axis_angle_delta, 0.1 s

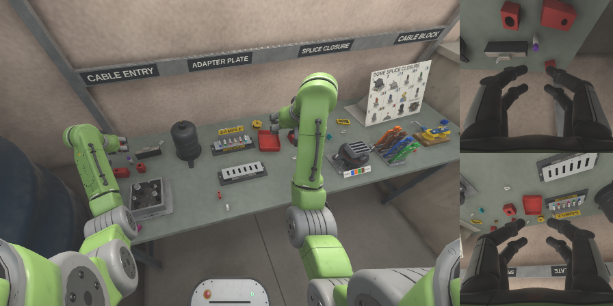R 589 -187 1133, 50 0 -87, 0 100 0, 34, tips 18 -25 146, 18 25 147, -18 25 147, -18 -24 147. L 646 490 951, 53 13 -84, -25 97 -1, 28, tips 18 22 147, 18 -22 147, -18 -22 147, -18 22 147. Base. Head 0 52. Camera 109 1 1604, 61 0 -79, 0 -100 0

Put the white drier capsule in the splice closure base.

right position: 0.0 0.0 0.0; gripper: 3.5; thumb: 0.0 0.0 0.0; index: 0.0 0.0 0.0; middle: 0.0 0.0 0.0; ring: 0.0 -0.1 0.0
left position: 0.2 0.0 -0.5; gripper: 2.9; thumb: 0.0 0.0 0.0; index: 0.0 0.0 0.0; middle: 0.0 0.0 0.0; ring: 0.0 0.0 0.0
base: 0.0 0.0 0.0
